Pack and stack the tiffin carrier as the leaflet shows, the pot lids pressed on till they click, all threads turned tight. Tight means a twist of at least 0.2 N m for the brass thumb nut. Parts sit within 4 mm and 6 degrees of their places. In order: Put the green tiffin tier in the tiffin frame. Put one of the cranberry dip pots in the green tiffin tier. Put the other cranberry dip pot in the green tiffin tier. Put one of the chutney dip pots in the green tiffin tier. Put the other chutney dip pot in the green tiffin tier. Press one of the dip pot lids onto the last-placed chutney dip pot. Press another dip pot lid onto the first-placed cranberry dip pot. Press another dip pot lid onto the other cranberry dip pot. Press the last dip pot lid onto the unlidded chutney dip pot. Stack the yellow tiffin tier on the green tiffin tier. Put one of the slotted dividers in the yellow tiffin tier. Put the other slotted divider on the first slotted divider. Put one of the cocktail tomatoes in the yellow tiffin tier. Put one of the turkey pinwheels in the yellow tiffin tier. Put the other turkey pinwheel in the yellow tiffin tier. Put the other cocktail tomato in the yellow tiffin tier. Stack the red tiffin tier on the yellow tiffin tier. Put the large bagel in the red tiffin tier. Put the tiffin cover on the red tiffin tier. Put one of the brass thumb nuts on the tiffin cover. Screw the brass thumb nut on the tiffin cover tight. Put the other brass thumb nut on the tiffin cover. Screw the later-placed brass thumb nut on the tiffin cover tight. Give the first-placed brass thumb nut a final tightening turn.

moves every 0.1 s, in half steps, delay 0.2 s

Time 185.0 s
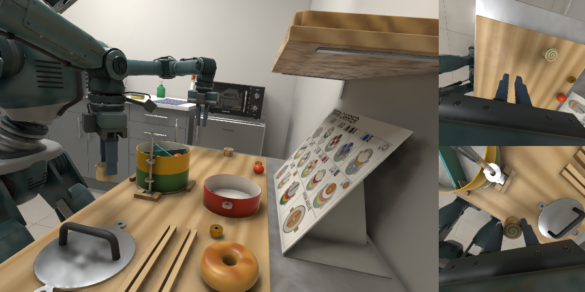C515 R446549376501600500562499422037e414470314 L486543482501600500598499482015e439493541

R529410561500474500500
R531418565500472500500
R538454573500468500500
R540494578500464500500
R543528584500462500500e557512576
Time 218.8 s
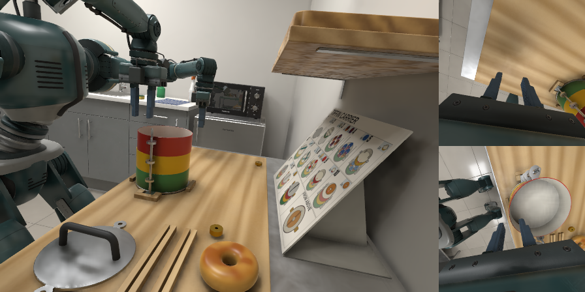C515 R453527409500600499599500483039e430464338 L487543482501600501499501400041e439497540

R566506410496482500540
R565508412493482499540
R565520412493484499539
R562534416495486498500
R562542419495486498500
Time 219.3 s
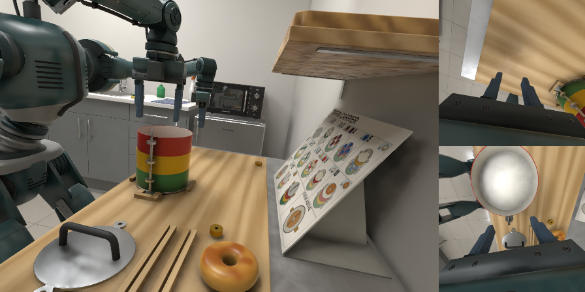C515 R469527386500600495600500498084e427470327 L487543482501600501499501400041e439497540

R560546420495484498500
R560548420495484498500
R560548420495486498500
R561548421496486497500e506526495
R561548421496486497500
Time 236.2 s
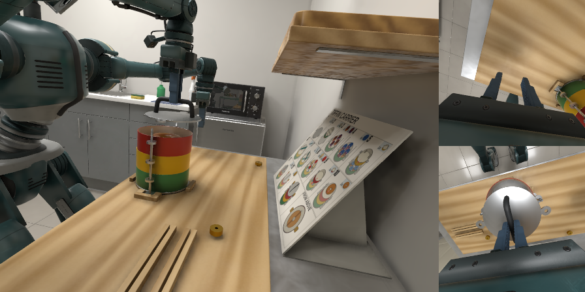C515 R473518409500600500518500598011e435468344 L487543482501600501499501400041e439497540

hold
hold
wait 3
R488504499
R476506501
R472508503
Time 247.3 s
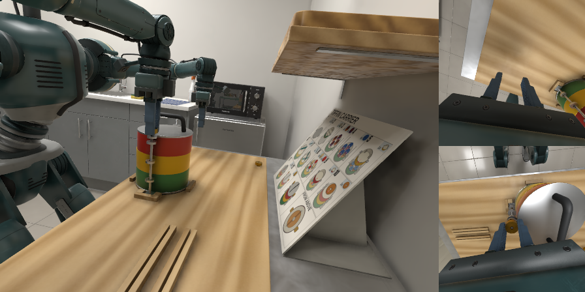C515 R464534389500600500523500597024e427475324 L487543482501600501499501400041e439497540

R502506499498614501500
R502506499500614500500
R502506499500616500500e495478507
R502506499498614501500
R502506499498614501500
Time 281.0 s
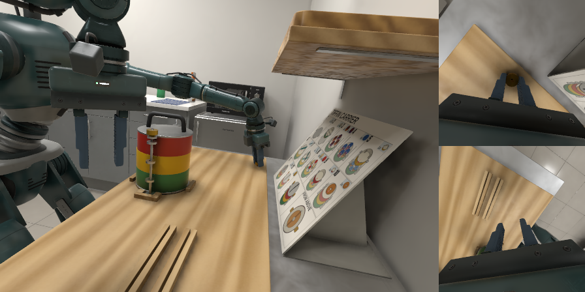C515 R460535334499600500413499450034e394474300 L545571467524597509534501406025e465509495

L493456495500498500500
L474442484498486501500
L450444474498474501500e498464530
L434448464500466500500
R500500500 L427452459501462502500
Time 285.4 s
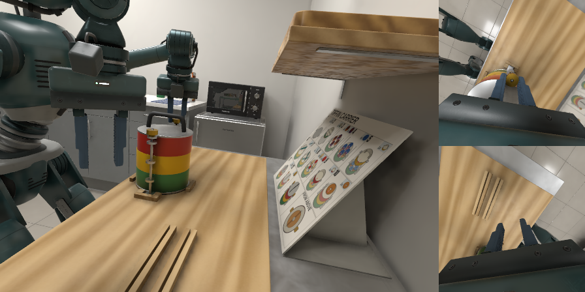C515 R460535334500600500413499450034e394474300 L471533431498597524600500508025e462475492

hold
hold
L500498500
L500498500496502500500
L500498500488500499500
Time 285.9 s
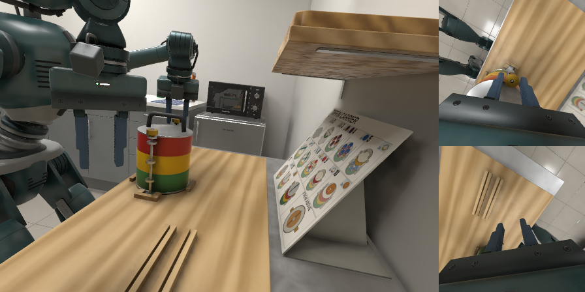C515 R460535334499600500413499450034e394474300 L471533431498597524600500509035e462476492

L500498500480500497500
L500498500473500496500
L500496500471500497500e489510553
L500498500477500499500
L500498500486492498500
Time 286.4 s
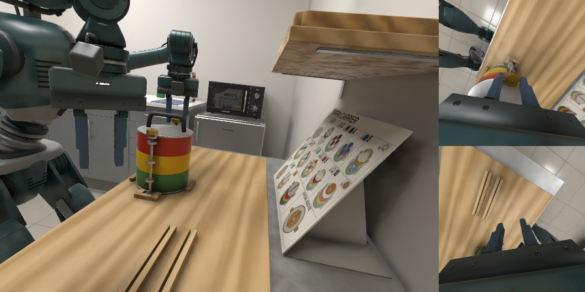C515 R460535334499600500413499450034e394474300 L471533431500600507600499508035e460478502

L500500500494476501500
L500500500498450501500
L500500500500418500500e495484498
L500500500500400500500
L500500500501394502500e494478497
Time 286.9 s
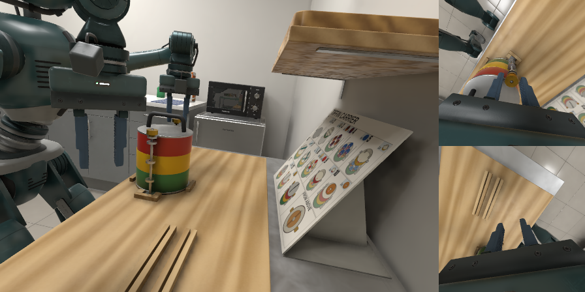C515 R460535334499600500413499450034e394474300 L471533431500600500591500542035e459477505

L500500500501392502500
L500500500500390500500
L500500500500392500500e492478497
L500500500500392500500
L500500500501392502500
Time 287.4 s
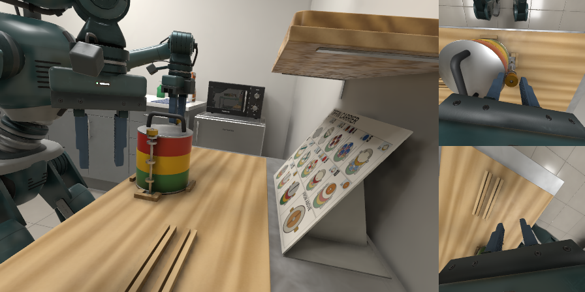C515 R460535334499600500413499450034e394474300 L471533431501600500518500598035e457472505

L500500500500392500500e493480495
L500498500500398500500
L500500500500412500500
L500500500500438500500
L500500500500470500500
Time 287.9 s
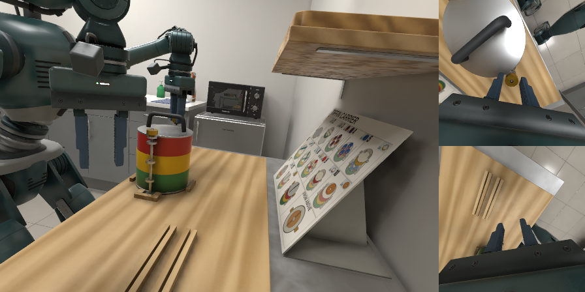C515 R460535334499600500413499450034e394474300 L471533431501600501433500574035e456467504

hold
hold
L500500500498500501480
hold
L500500500500500500500
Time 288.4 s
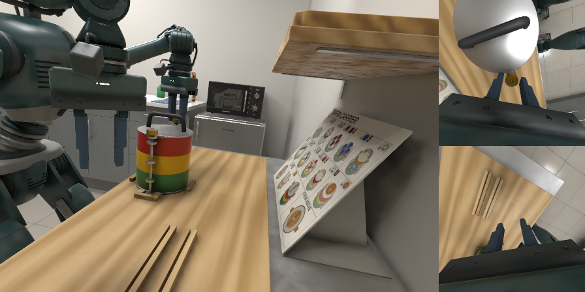C515 R460535334499600500413499450034e394474300 L471533431501600500424500565029e455467504

hold
hold
hold
L500504500500516500500e499498498
L500506500500538500500
L500508500500570500500
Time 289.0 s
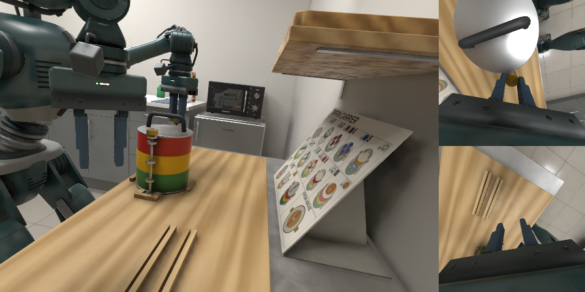C515 R460535334499600500413499450034e394474300 L471533431501600500424500565024e455467504

L500508500500598500500
L500508500500612500500e509522504
L498508501499616498500e507520505
L498508501499616498500e507522505
L498506501500616500500e507522505
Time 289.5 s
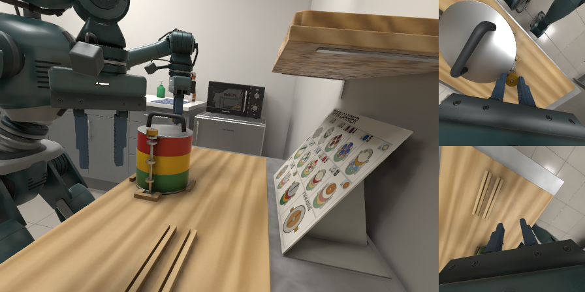C515 R460535334500600500413499450034e394474300 L471533431500600500488500599024e457471504

L498506501500616500500
L498506501500616500500
L499506503500616500500
L499506503500616500500e505518502
L499506503500616500500
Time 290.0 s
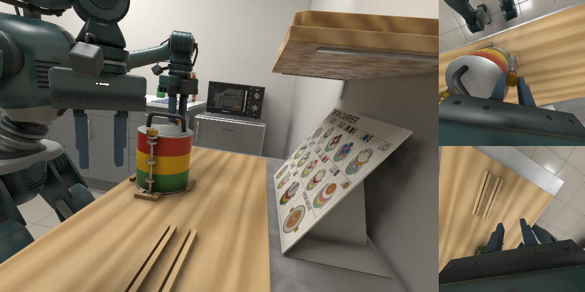C515 R460535334499600500413499450034e394474300 L471533430500600500579500561024e459477505

L499506503500616500500
L499506503500616500500e504516500
L499506503499616498500
L501506502499616498500
L501506502500616500500
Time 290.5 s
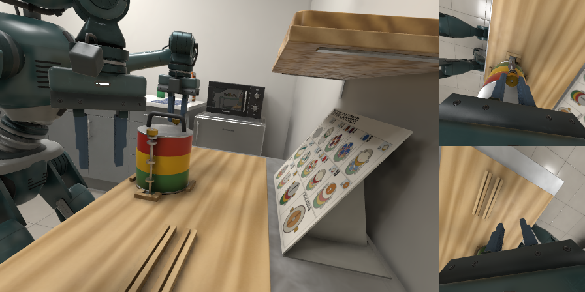C515 R460535334499600500413499450034e394474300 L471533430500600500593500464024e460480505

L501506502500616500500e503512501
L501506502500616500500
L501506502499616498500
L501506502499618498500
L501506502500616500500e503514501
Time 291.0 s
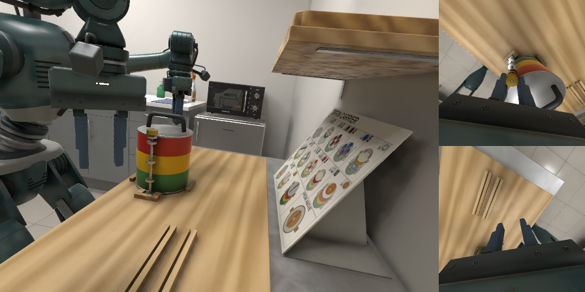C515 R460535334499600500413499450034e394474300 L471533430500600501518501402024e461485505

L501506502500614500500
L501506502500602500500
L501506502500586500500
L501506502500552500500
hold
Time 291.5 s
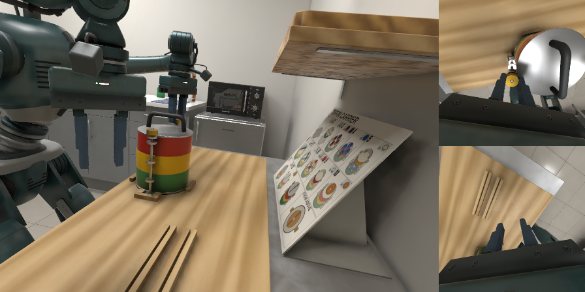C515 R460535334499600500413499450034e394474300 L471533431500600501430501429024e462488505

hold
hold
L501506502500500500510
hold
hold
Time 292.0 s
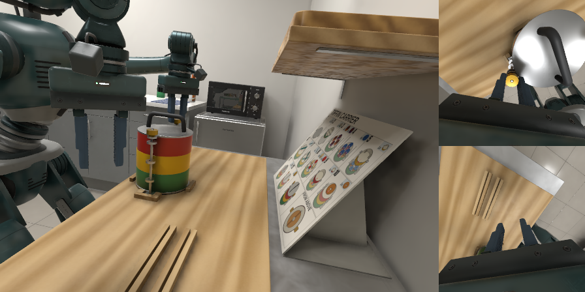C515 R460535334500600500413499450034e394474300 L471533431500600501420501440026e462489505

hold
L500498500500492500500e498490501
L500496500500476500500
L500496500500450500500
L500498500500420500500
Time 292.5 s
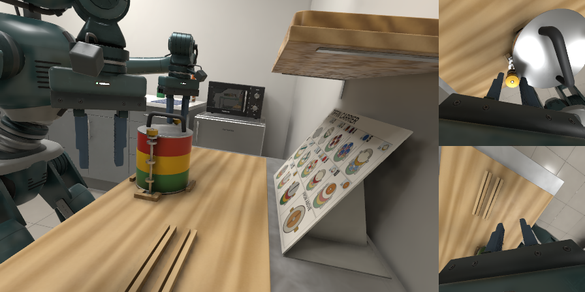C515 R460535334499600500413499450034e394474300 L471533431500600501422501437034e462487505

L502500499500398500500e497490504
L500500500500392500500
L500500500500392500500e496484502
L500500500500392500500
L500498500500390500500
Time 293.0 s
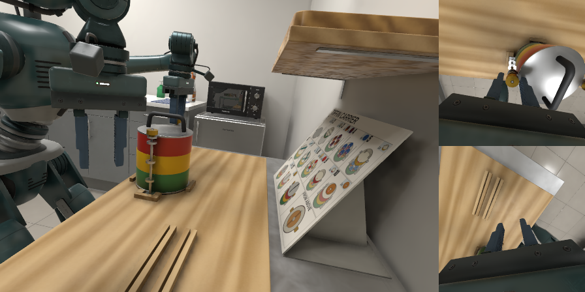C515 R460535334499600500413499450034e394474300 L471533431500600501489501401034e461485505

L500500500501390502500e496488502
L500500500501390502500
L499500498500392500500e496482500
L499500498500392500500
L500500500500392500500
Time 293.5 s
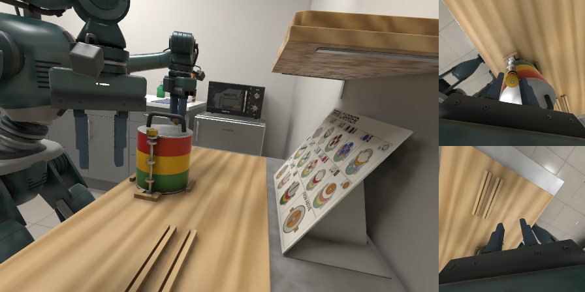C515 R460535334499600500413499450034e394474300 L471533431500600500577500436034e460481505

L500500500501392502500e496484500
L500500500501392502500
L500498500500390500500e493478499
L500500500500390500500
L500500500500390500500
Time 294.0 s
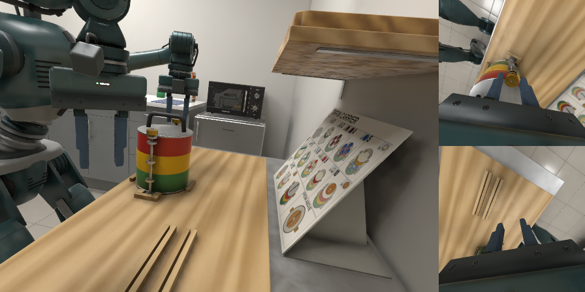C515 R460535334499600500413499450034e394474300 L471533431500600500596500527034e459477505

L500500500500392500500e495482498
L500500500500392500500
L500500500498390501500e492478497
L500500500498390501500
L500500500501392502500
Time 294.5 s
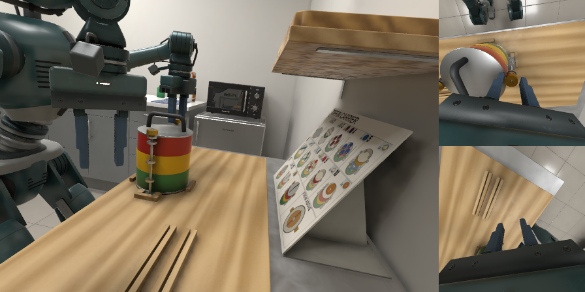C515 R460535334500600500413499450034e394474300 L471533431501600500532500595034e457472505

L500500500501398502500e492478493
L500500500500410500500
L500498500500436500500
L500500500500470500500
hold
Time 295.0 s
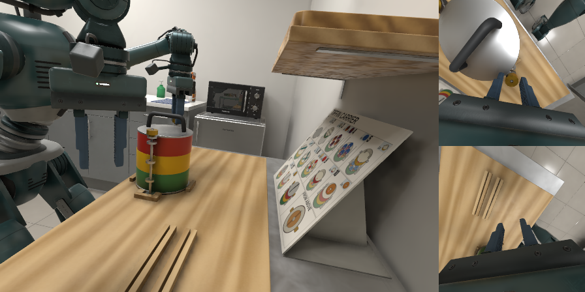C515 R460535334499600500413499450034e394474300 L471533431501600500447500585034e456468504

hold
L500500500500500500480
hold
hold
hold
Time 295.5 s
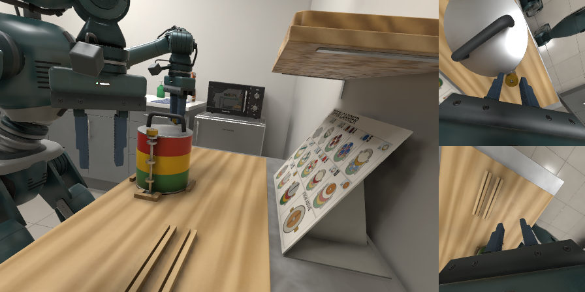C515 R460535334499600500413499450034e394474300 L471533431501600500441500580026e456468504

L500500500500510500500
L500502500500524500500
L500502500500550500500
L500502500500582500500e506514503
L500502500500604500500
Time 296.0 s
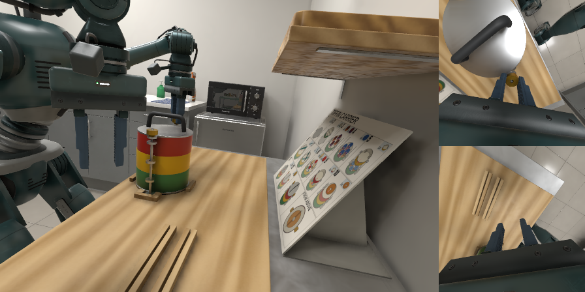C515 R460535334499600500413499450034e394474300 L471533431501600500450500587024e456469504

L500502500500612500500
L500502500500612500500e507520505
L498502501500612500500
L498502501499612498500
L498502501499612498500e505520504
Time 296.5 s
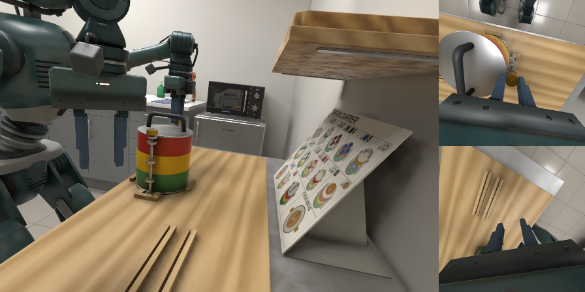C515 R460535334499600500413499450034e394474300 L471533430500600500540500592024e458474505

L498502501500612500500
L499502503500612500500
L499502503500610500500e505518502
L499502503500612500500
L501502502500612500500e504510498
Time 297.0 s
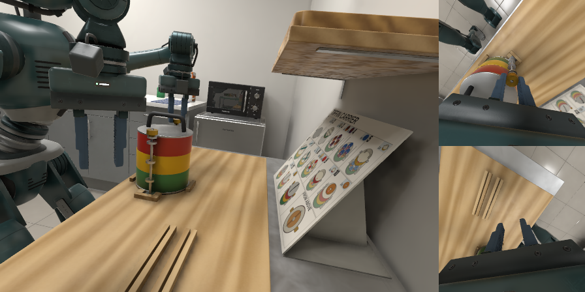C515 R460535334499600500413499450034e394474300 L471533430500600500599500516024e460479505

L501502502500612500500
L501502502500610500500
L501502502500610500500
L501500502499612498500e503512501
L501500502499612498500
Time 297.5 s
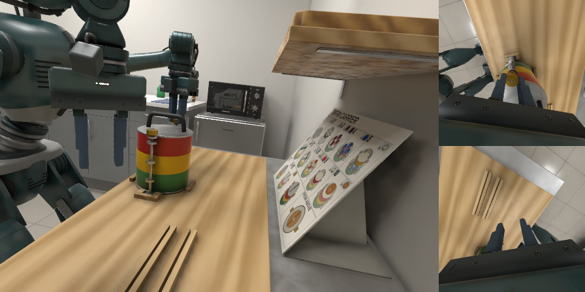C515 R460535334499600500413499450034e394474300 L471533430500600501568501426024e461483505

L501500502499612498500
L501500502499612498500e502514504
L501500502499612498500
L501500502500612500500e501508502
L501500502500604500500
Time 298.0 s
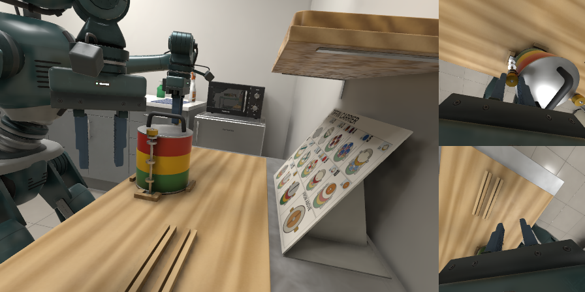C515 R460535334499600500413499450034e394474300 L471533430500600501474501403024e462486505

L501500502498592501500
L501500502498566501500
L501500502500532500500
hold
hold
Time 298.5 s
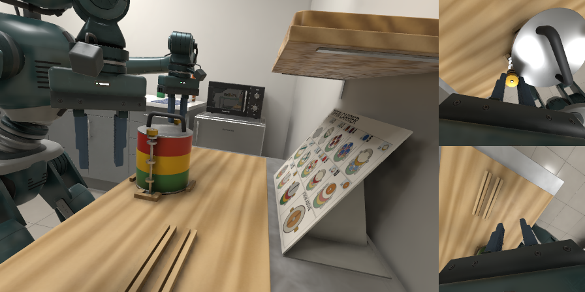C515 R460535334499600500413499450034e394474300 L471533431500600501414501448024e462489505

L501500502500498500510
hold
hold
hold
L499500498500498500500
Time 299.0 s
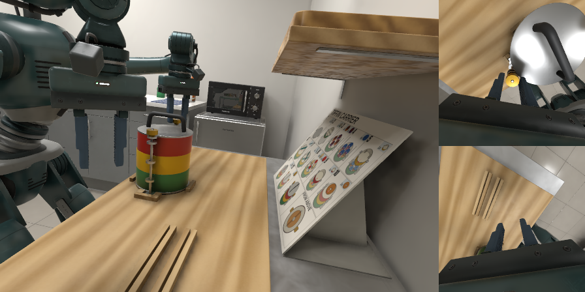C515 R460535334499600500413499450034e394474300 L471533431500600501414501449034e462489505

L500500500500484500500
L500500500500464500500e498490501
L500500500500434500500
L500500500500408500500
L500500500500394500500e497490504
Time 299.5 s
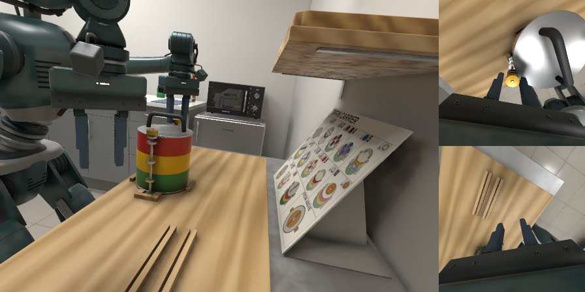C515 R460535334499600500413499450034e394474300 L471533431500600501430501429034e462487505

L500500500500390500500
L500500500500390500500e496484502
L500500500501392502500
L500498500500392500500
L499500498500390500500e496488502
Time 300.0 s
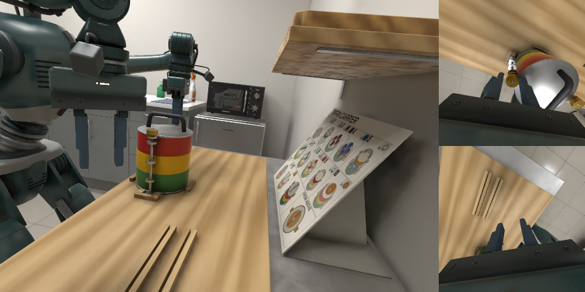C515 R460535334499600500413499450034e394474300 L471533431500600501518501402034e461484505

L500500500500390500500
L500500500501392502500e496482500
L500500500501390502500
L500500500500390500500
L500500500500392500500e496484500
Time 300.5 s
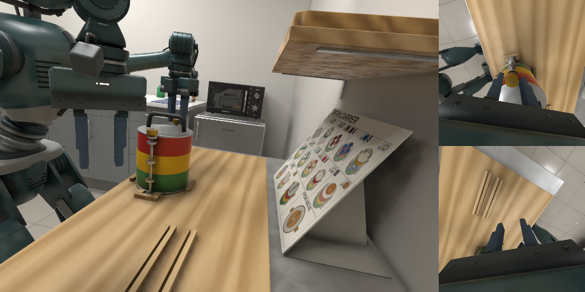C515 R460535334499600500413499450034e394474300 L471533431500600500592500460034e460481505

L500500500500392500500
L500498500501390502500
L499500498499390503500e495484498
L502500499500392500500
L500500500500392500500e492478497
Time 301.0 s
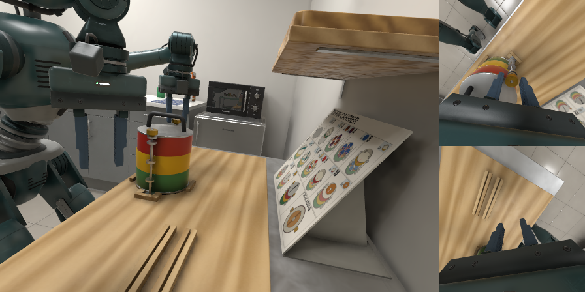C515 R460535334499600500413499450034e394474300 L471533431500600500584500554034e459477505

L498500501500390500500
L500500500500390500500
L500500500501392502500e494478497
L500500500501392502500
L500498500500392500500
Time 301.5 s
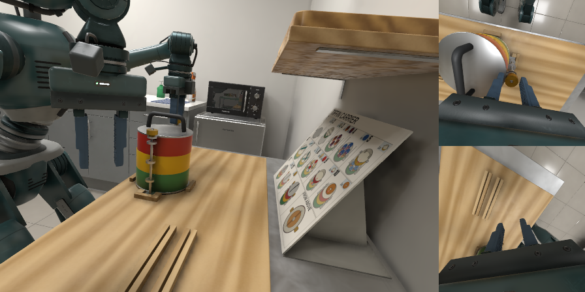C515 R460535334499600500413499450034e394474300 L471533431500600500503500600034e457472505

L500500500500390500500e491478496
L500500500500390500500
L500500500500392500500
L499500498500404500500e490478494
L500500500500422500500
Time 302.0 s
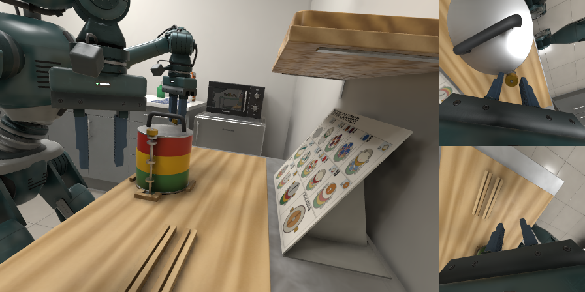C515 R460535334499600500413499450034e394474300 L471533431501600501419500558034e455466503

L502498499500454500500
L500498500498482501500
L500500500
L500500500500500500480
hold
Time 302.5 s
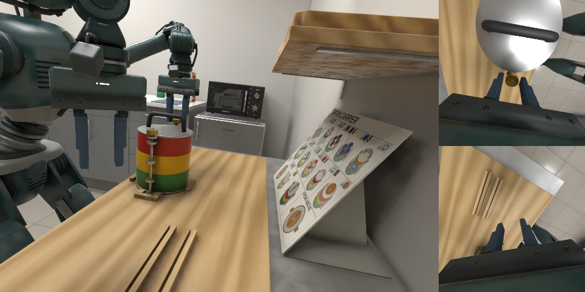C515 R460535334499600500413499450034e394474300 L471533431501600500403501525034e454464503

hold
hold
L500502500500504500500
L500502500500516500500
L500502500500536500500
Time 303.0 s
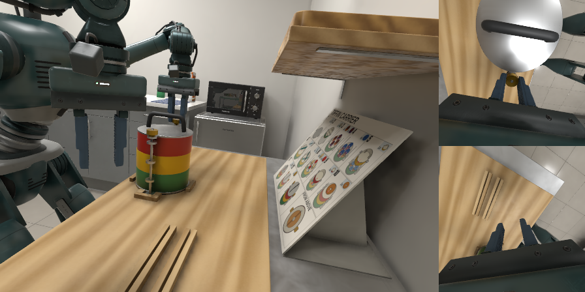C515 R460535334499600500413499450034e394474300 L471533431501600500403501525024e454464503

L500502500500566500500
L500502500499594498500e507516505
L500502500499606498500
L500502500499610498500
L500502500499608498500
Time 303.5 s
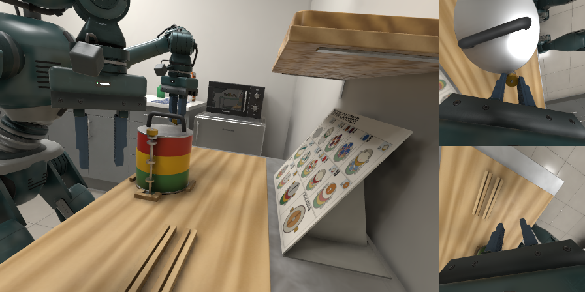C515 R460535334500600500413499450034e394474300 L471533431501600500437500577024e456467504

L500502500499610498500e507520505
L500502500499608498500
L500502500499608498500
L500502500500610500500e505520506
L500502500500610500500
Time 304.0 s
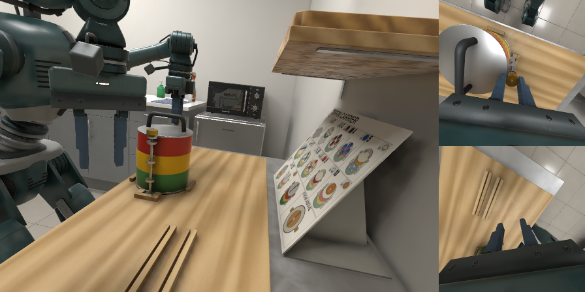C515 R460535334499600500413499450034e394474300 L471533431501600500528500596024e458473505

L500502500498608501500
L500502500498608501500e505516504
L500502500500610500500
L500502500500610500500
L500502500498610501500e505520504
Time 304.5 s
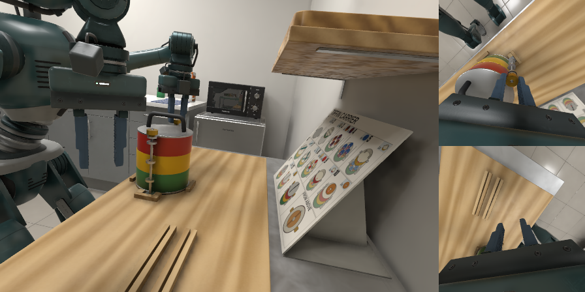C515 R460535334500600500413499450034e394474300 L471533431500600500595500530024e459478505

L500502500497608499500
L501502502499610498500
L501502502499610498500e503512501
L501502502500608500500
L501502502499608498500
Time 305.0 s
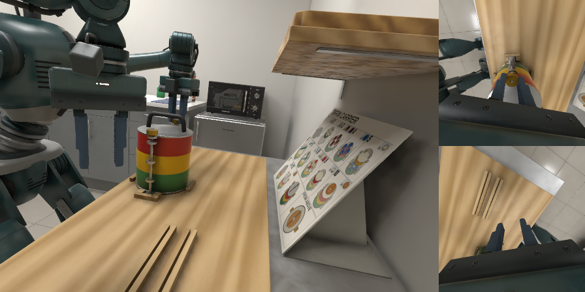C515 R460535334499600500413499450034e394474300 L471533431500600500578501438024e461482505

L501502502499610498500e503512501
L501502502499610498500
L501502502499608498500
L501502502499608498500
L501502502500610500500e502508499
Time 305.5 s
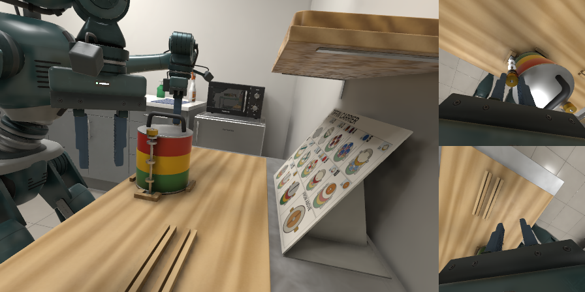C515 R460535334500600500413499450034e394474300 L471533430500600501493501400024e461486505

L501502502500608500500
L501502502499596498500
L501502502500578500500
L501502502500548500500
hold
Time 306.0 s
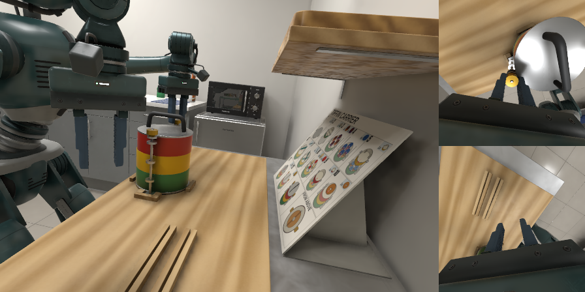C515 R460535334499600500413499450034e394474300 L471533430500600501419501442024e462488505

hold
hold
L501502502500500500510
hold
hold
hold
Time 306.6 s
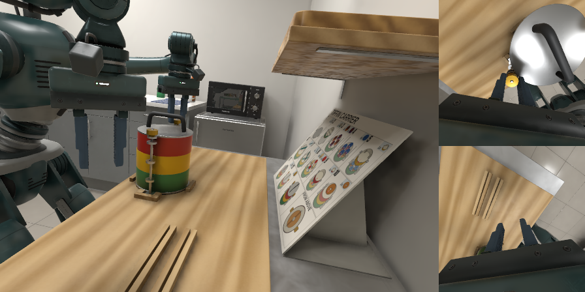C515 R460535334499600500413499450034e394474300 L471533431500600501414501449030e462489505

L500498500500490500500
L500498500500474500500
L500500500500448500500e498490501
L500500500500420500500
L500500500500400500500e496484502
